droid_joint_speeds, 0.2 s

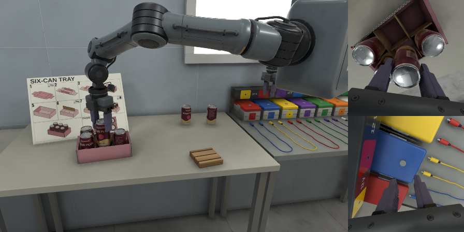R joints 120 71 -131 132 -74 -1 56, 339 -343 149, 0 0 -100, -100 -2 0, 32. L joints 106 55 -130 64 -69 20 -149, 528 551 133, 0 0 -100, -93 -37 0, 52. Torso joints 578. Base. Camera -292 895 511, 70 -61 -36, -65 -76 2

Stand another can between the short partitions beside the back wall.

[0.00, 0.00, 0.00, 0.00, 0.00, 0.00, 0.00, 0.66, -0.36, -0.06, 0.03, -0.12, 0.31, -0.01, 0.06, 0.53, 0.000, 0.000, 0.000, 0.00]
